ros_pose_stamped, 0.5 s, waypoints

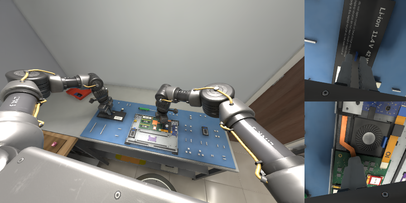R 516 49 43, 0 0 -100, -90 -44 0, 0. L 496 445 58, 0 0 -100, 100 4 0, 13. Base. Head 14 48. Camera 125 19 692, 65 16 -74, 24 -97 0
right_pose: {position: {x: 0.5163, y: 0.0488, z: 0.0429}, orientation: {x: -0.849, y: 0.529, z: 0.000, w: 0.001}}
right_gripper: {position: 0.0000}
left_pose: {position: {x: 0.4960, y: 0.4449, z: 0.0577}, orientation: {x: -0.691, y: -0.722, z: 0.001, w: 0.000}}
left_gripper: {position: 0.0131}
base: {forward: 0.0000, left: 0.0000, turn_left: 0.000}
head: {pan: 0.243, tilt: 0.836}

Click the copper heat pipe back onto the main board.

right_pose: {position: {x: 0.5167, y: 0.0483, z: 0.0261}, orientation: {x: -0.849, y: 0.529, z: 0.001, w: -0.001}}
left_pose: {position: {x: 0.4970, y: 0.4448, z: 0.0569}, orientation: {x: -0.692, y: -0.722, z: 0.002, w: 0.001}}
head: {pan: 0.241, tilt: 0.836}
